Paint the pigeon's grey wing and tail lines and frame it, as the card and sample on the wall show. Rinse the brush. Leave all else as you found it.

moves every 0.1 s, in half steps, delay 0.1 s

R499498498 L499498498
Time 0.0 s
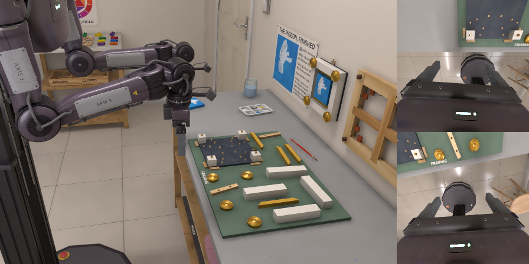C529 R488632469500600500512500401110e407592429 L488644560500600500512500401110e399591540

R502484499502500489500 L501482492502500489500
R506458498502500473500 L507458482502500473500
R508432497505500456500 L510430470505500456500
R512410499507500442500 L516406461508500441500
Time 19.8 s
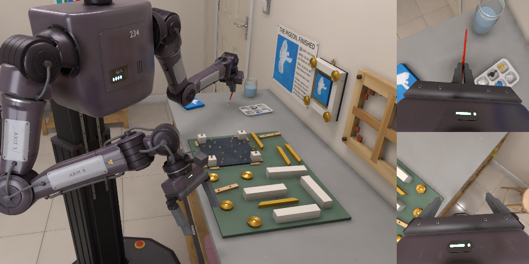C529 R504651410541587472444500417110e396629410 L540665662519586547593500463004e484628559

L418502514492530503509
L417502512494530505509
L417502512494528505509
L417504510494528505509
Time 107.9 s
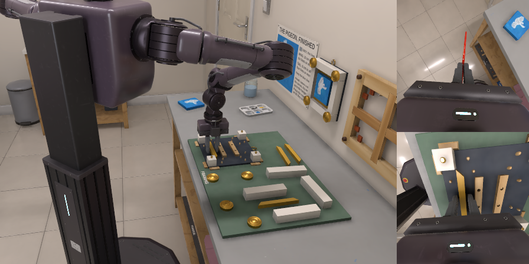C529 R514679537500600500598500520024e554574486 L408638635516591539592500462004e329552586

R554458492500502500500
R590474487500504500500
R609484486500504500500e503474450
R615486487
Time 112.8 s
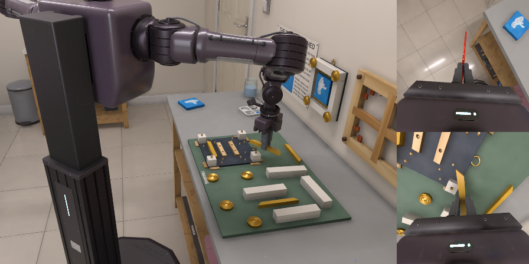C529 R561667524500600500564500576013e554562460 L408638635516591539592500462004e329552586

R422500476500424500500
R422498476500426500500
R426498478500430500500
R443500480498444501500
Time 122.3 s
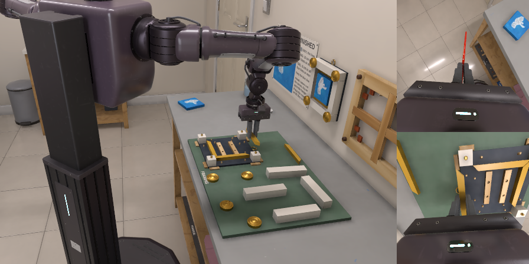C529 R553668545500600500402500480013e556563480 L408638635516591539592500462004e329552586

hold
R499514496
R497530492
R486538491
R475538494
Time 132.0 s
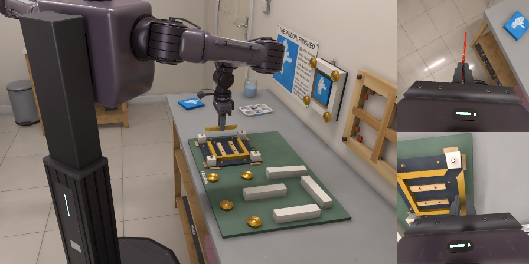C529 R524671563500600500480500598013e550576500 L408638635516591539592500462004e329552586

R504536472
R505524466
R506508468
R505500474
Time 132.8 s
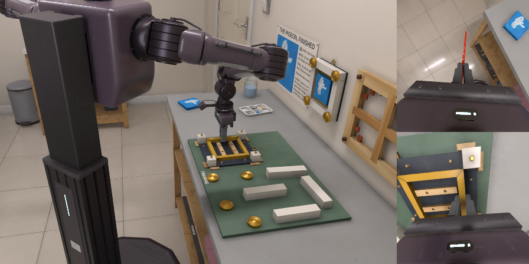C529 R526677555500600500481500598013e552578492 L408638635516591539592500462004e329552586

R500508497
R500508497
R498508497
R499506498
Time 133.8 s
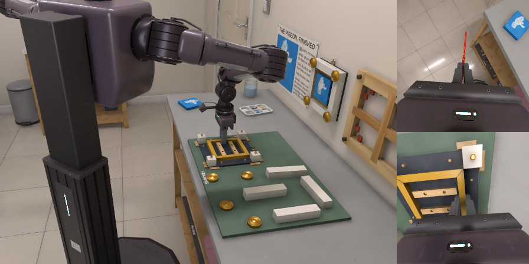C529 R526679555500600500480500598013e552579493 L408638635516591539592500462004e329552586

hold
R500500500
hold
hold
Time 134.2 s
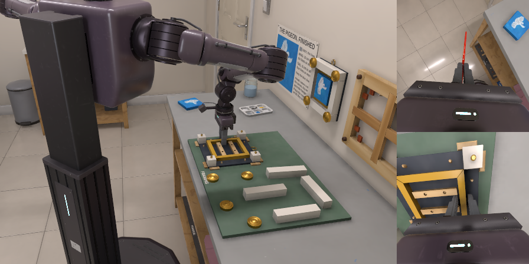C529 R526679555500600500480500598024e552579493 L408638635516591539592500462004e329552586

R500498497
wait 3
R505472494500500500522
R515448484e511470482
R542452456500502500500
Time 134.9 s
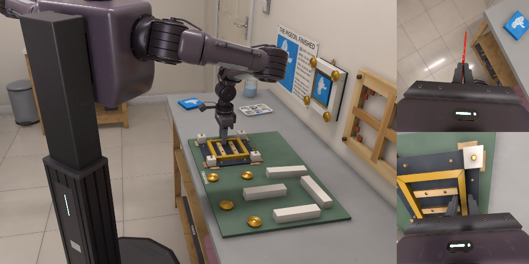C529 R526677554500600500480500598024e552578492 L408638635516591539592500462004e329552586

R569468426
R584478412500504500500
R587484410
R586490411500502500500
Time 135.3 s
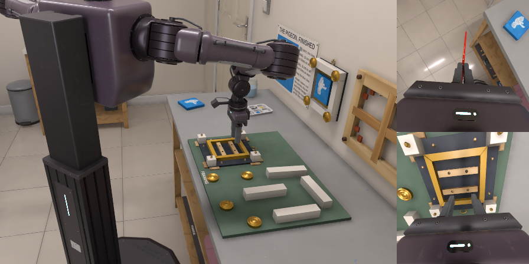C529 R542668538500600500483500598046e555569469 L408638635516591539592500462004e329552586

R585496414500504500500
R585500414500504500500
R584504412500504500500
R583510413
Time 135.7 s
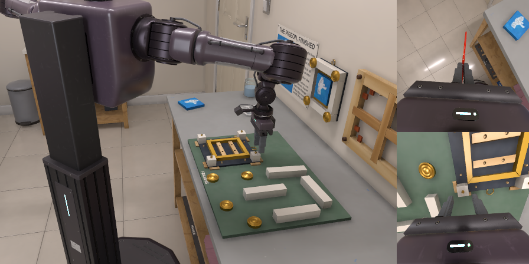C529 R559668521500600500485500599046e553566455 L408638635516591539592500462004e329552586

R577516420499502498500
R559516436499502498500
R542510456
R522504476502502499500
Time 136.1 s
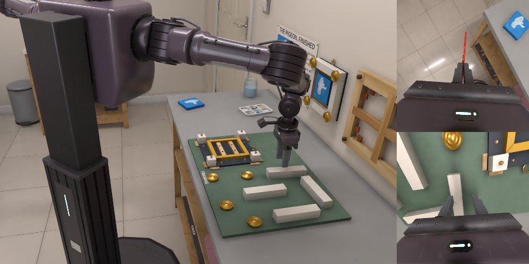C529 R577671503500600500487500599046e549564445 L408638635516591539592500462004e329552586

hold
hold
hold
hold
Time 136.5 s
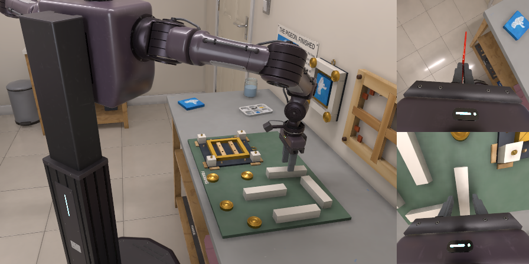C529 R579672501500600500487500599046e549564445 L408638635516591539592500462004e329552586

hold
R498498501
R497498502
hold
hold
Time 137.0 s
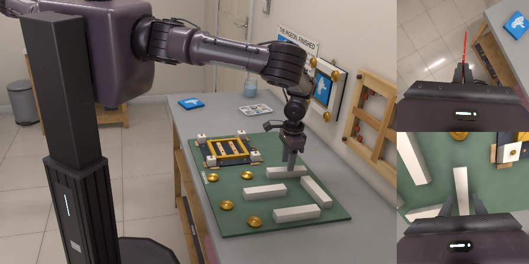C529 R578672502500600500487500599046e549564445 L408638635516591539592500462004e329552586

hold
R496510498
R496522498
R499526498
R499522498
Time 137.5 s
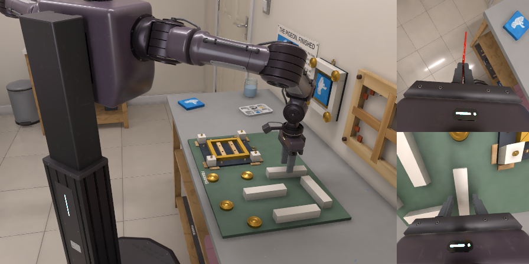C529 R578674502500600500487500599046e549565446 L408638635516591539592500462004e329552586

R498514497
hold
hold
R499498498500500500460
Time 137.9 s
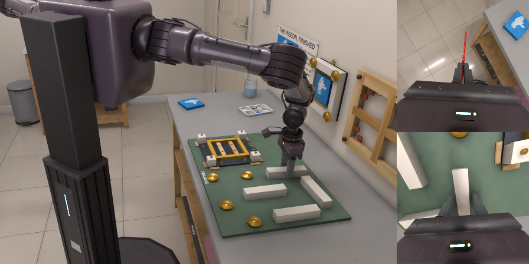C529 R578678501500600500487500599046e550566447 L408638635516591539592500462004e329552586

R500498500500500500460
R498498501500500500460
hold
R499498498500500500460
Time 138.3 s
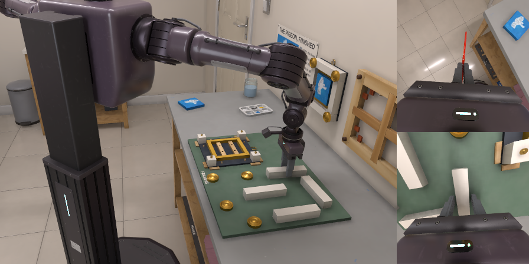C529 R578678502500600500487500599030e550566447 L408638635516591539592500462004e329552586

R499498498
hold
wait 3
R490472503
R476446508
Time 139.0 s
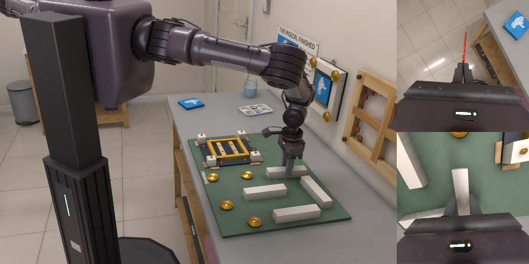C529 R578678502500600500487500599029e550566447 L408638635516591539592500462004e329552586

R440448520498498501500
R404464535498494504500
R390470543499494506500
R387472542499494506500
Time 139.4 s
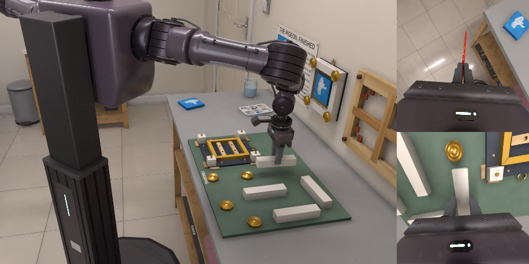C529 R566668506499600499485500599029e549563444 L408638634516591539592500462004e329552586

R388478541499494506500e515502534
R392488539499496506500
R416494531500496503500
R439498518500496503500
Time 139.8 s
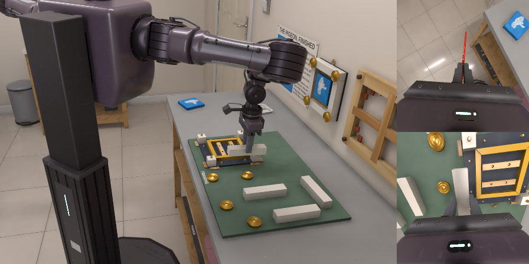C529 R541663516495600499481500598029e551564450 L408638635516591539592500462004e329551586

R470498510
R491498502
hold
hold
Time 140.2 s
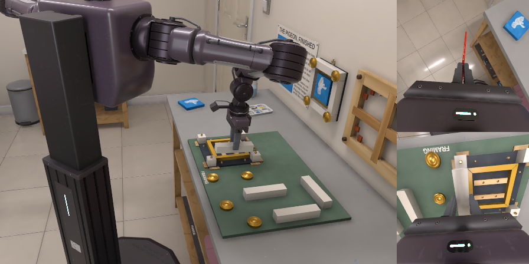C529 R533663519494600498480500598029e552565454 L408638635516591539592500462004e329552586

hold
hold
hold
R500500497
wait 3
R499514498
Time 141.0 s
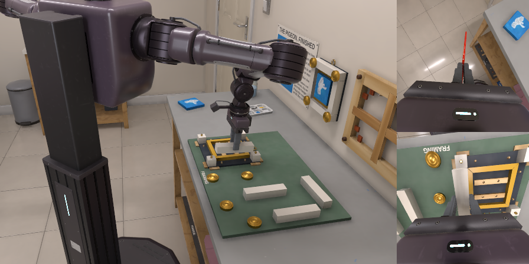C529 R533663519494600498480500598029e552565453 L408638635516591539592500462004e329552586

R497526500
R497524500
R500516500
R503508498
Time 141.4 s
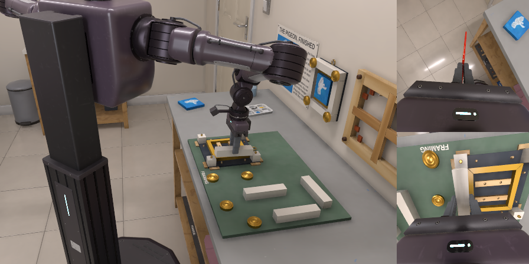C529 R533668519494600498480500598029e553567455 L408638635516591539592500462004e329552586

R504504499
R503508500502500496500
R499514498501500492500
R499516498501500492500
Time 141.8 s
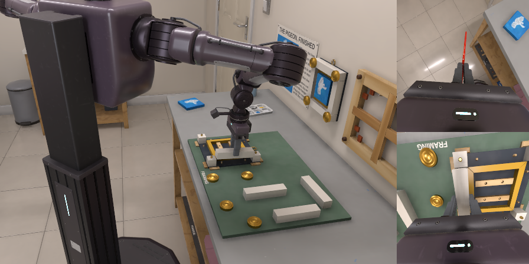C529 R534670519495600499480500598029e553567455 L408638635516591539592500462004e329552586

R497518500502500493500
R496514501
R498508501
R500510500
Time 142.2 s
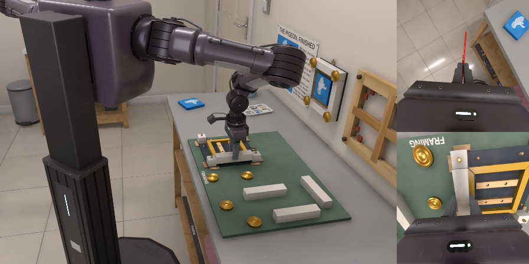C529 R533674519500600500480500598029e553569457 L408638635516591539592500462004e329552586

R499514498
hold
R499502498
hold
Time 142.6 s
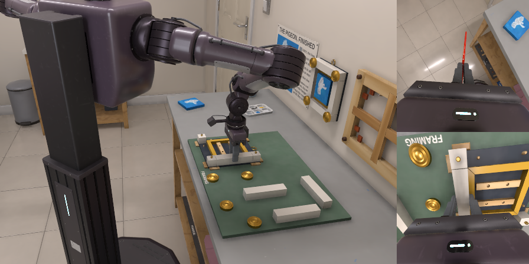C529 R533676519500600500480500598029e553570458 L408638635516591539592500462004e329552586

hold
R499498498
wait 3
R499500498500500500511
hold
hold
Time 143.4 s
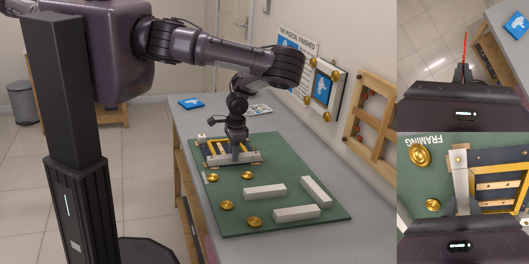C529 R533676519500600500480500598029e553570458 L408638635516591539592500462004e329552586

hold
hold
hold
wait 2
R504474489500500500506
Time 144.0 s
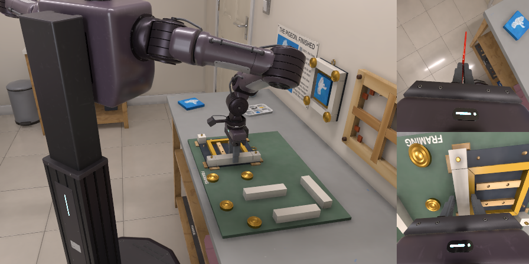C529 R533676519500600500480500598040e553570458 L408638635516591539592500462004e329552586

R511454474
R526468438
R543494400
R551506384
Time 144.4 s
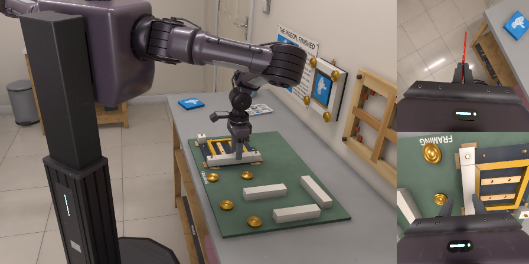C529 R538670510500600500480500598046e548563443 L408638635516591539592500462004e329552586

R553508383
R552506386
R549504391
R538504414e460478457
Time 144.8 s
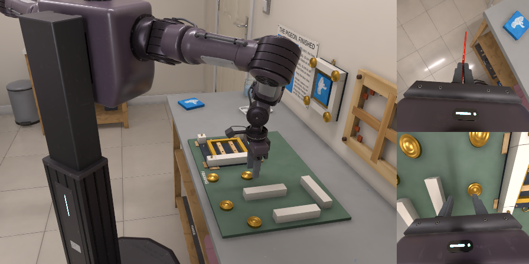C529 R548671487500600500480500598046e539556429 L408638634516591539592500462004e330552586

R526504441
R513500470
R503500488
hold
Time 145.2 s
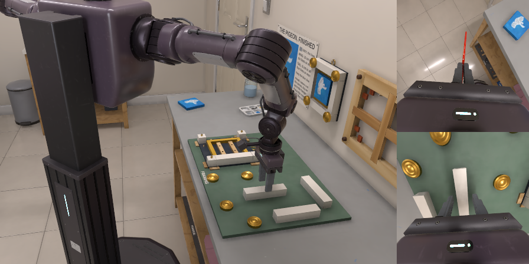C529 R555672473500600500480500598046e533553422 L408638635516591539592500462004e330551586

hold
hold
R497498500
R497504500
R499516498
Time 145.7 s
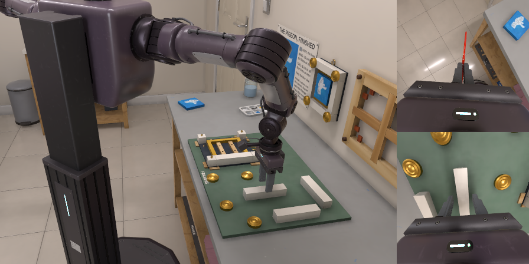C529 R555672473500600500480500598046e533553422 L408638635516591539592500462004e330551586

R499524498
R500524500
R500516500
R499506498
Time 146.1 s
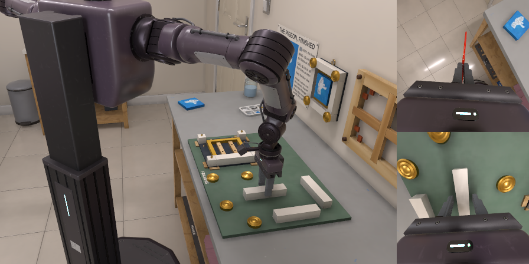C529 R555677473500600500480500598046e535554424 L408638635516591539592500462004e330551586

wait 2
R499500498500500500460
R499500498500500500460
R499500498500500500460
R499498498
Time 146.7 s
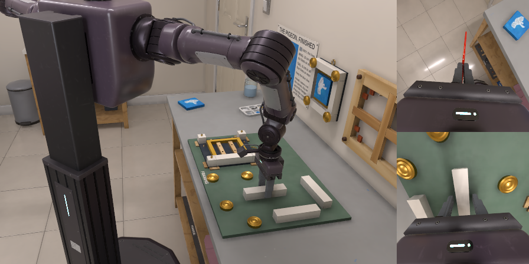C529 R555678473500600500480500598046e536554425 L408638635516591539592500462004e330551586

R499498498500500500460
R497498500500500500470
hold
hold
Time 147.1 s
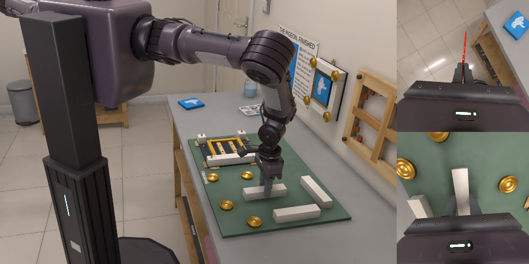C529 R555678473500600500480500598029e536554425 L408638635516591539592500462004e330551586

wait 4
R493472508500506500500
R483448520500514500500
R460452550501538502500
R437468582501560502500
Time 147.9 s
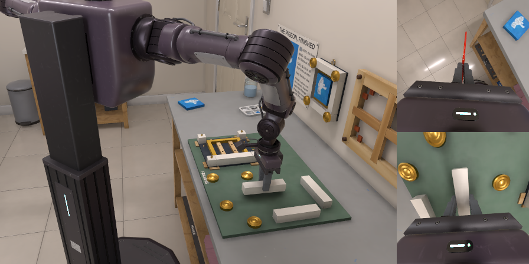C529 R552671477500600500489500599029e534553423 L408638635516591539592500462004e330551586

R427476600500570503500
R425478601501572504500
R424480599501572504500
R423484598502574503500
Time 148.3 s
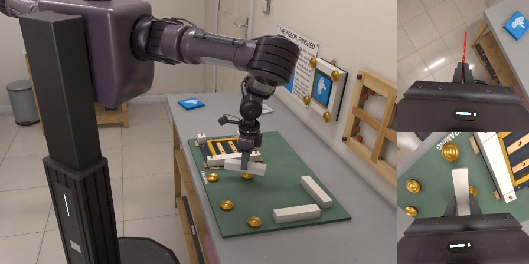C529 R536666498498600501541500591029e544560436 L408638635516591539592500462004e330551586

R423490600502576503500
R423492600502574503500e545536624
R426494598501572502500
R431494592501570502500
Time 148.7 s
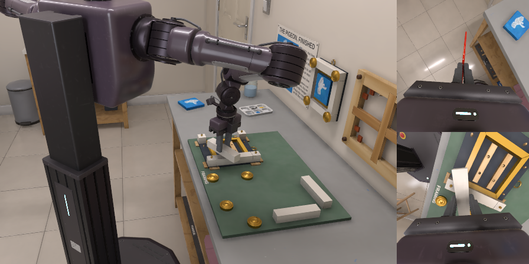C529 R519663521498600504583500556029e554568461 L408638635516591539592500462004e330552586

R440496573504556502500
R458498551503540500500
R478498524501522502500
R494498505
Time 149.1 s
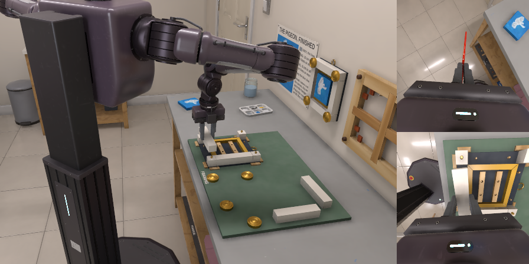C529 R508663536499600506598500522029e555573478 L408638635516591539592500462004e329552586

hold
hold
hold
hold
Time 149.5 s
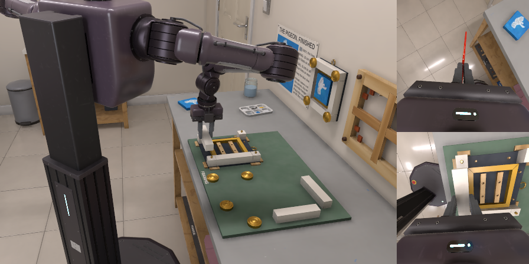C529 R508663536498600506598500521029e555573478 L408638635516591539592500462004e329552586

R502514499
R503528498
R502526499
R500516497
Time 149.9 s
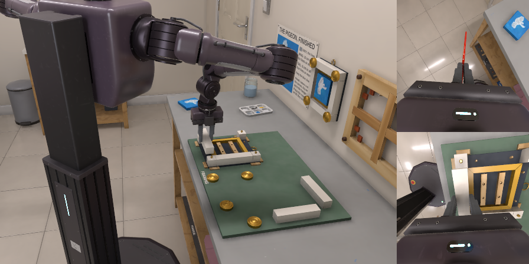C529 R508667536498600506598500521029e554575478 L408638635516591539592500462004e329552586

R501508494
R501504492499500498500
R500508493496500498500
R500514497493500498500
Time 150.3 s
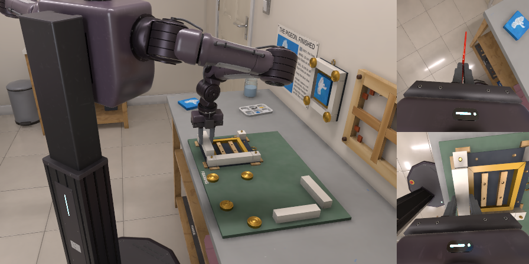C529 R508669535499600506598500521029e554576478 L408638635516591539592500462004e329552586

R502518499492500499500
R502518499493500498500
R503514500
R503508500500500500500
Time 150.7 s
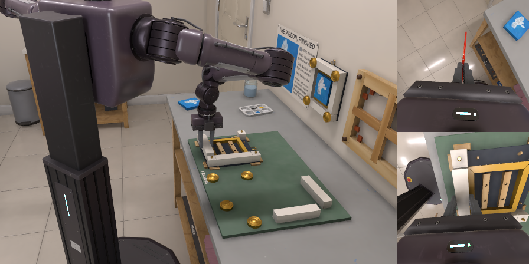C529 R509673536501600500598499521029e553578483 L408638635516591539592500462004e329552586

R502510499
R500514497
hold
R499502498
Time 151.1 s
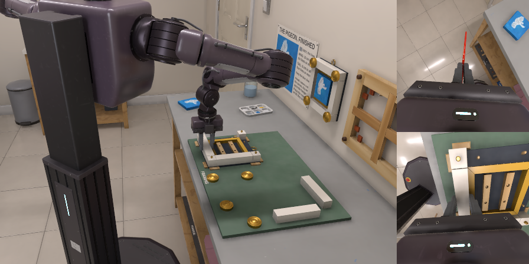C529 R509676536500600500598500520029e553579483 L408638635516591539592500462004e329552586

hold
hold
R500498497
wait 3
R499500498500500500511
hold
hold
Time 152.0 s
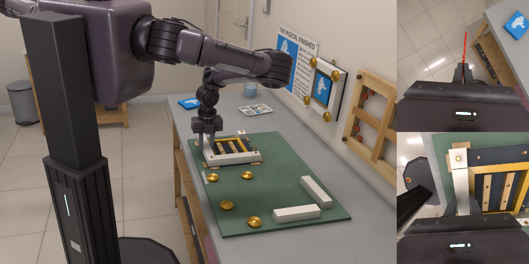C529 R509676536500600500598500521029e553579483 L408638635516591539592500462004e329552586

hold
hold
hold
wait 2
R508472494500500500506
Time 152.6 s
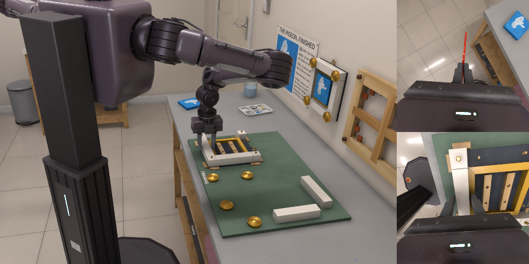C529 R509676536500600500598500521040e553579483 L408638635516591539592500462004e329552586

R521450484
R553460460
R586484435500498500500
R602494426
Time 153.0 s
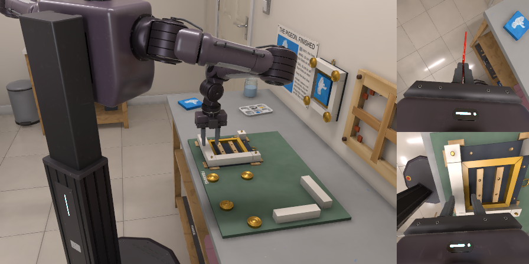C529 R515669532500600500598500521042e554574475 L408638635516591539592500462004e329552586

R604498425500498500500
R603500428500498500500
R603502428500498500500
R602504426500496500500
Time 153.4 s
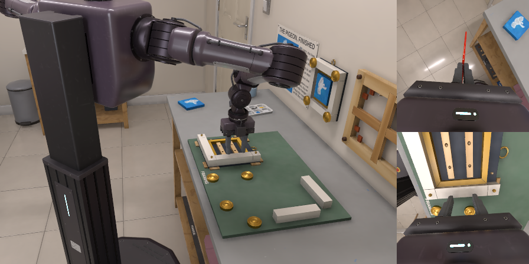C529 R541668514500600500598500522046e550565446 L408638635516591539592500462004e329552586

R602506426
R602506426
R602506426500498500500
R600506427
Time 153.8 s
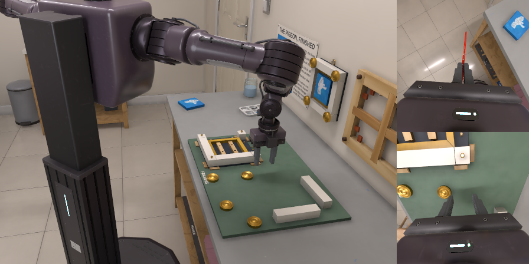C529 R561669499500600500597500524046e546561438 L408638635516591539592500462004e329552586

R600506427499498498500
R599506429
R592506433502498499500
R575504446
